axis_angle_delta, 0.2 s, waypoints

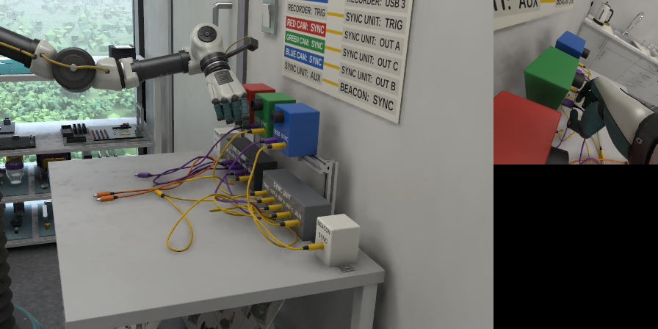R 543 -646 160, 18 -16 -97, -39 -92 8, 8, tips 18 31 107, 17 65 109, 6 43 73, -10 40 66, -22 39 60. Base. Camera -247 -1630 494, 60 73 -31, 78 -63 3

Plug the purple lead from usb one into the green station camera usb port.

position: -2.6 1.0 1.6; rotation: 0.56 0.79 0.25 0.1; gripper: 0.6; thumb: 0.0 0.1 0.0; index: 0.0 -0.3 -0.1; middle: 0.0 0.0 0.1; ring: 0.0 0.0 0.0; little: 0.1 0.0 0.0
base: 0.0 0.0 0.0
